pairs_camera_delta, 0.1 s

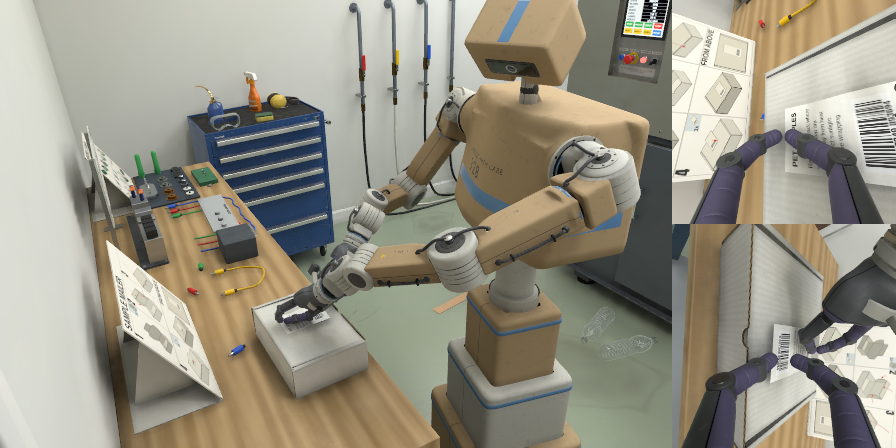R -28 187 1291, -47 86 -20, -63 -49 -60, 13, tips 0 -15 146, 0 15 146. L -122 230 1249, -63 51 59, 77 28 57, 2, tips 0 9 145, 0 -10 147. Base. Camera 865, -7 -89 -45

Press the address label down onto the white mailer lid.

R: position x=+15 y=-9 z=+8 grip=+8 thumb thumb_x=+0 thumb_y=-6 thumb_z=+0 index index_x=+0 index_y=+6 index_z=+0 | L: position x=+13 y=+5 z=+7 rotation rx=-0.4 ry=+0.3 rz=-0.4 grip=+15 thumb thumb_x=+0 thumb_y=+15 thumb_z=+5 index index_x=+0 index_y=+0 index_z=+0 | base forward=+0 left=+0 turn_left=+0.0
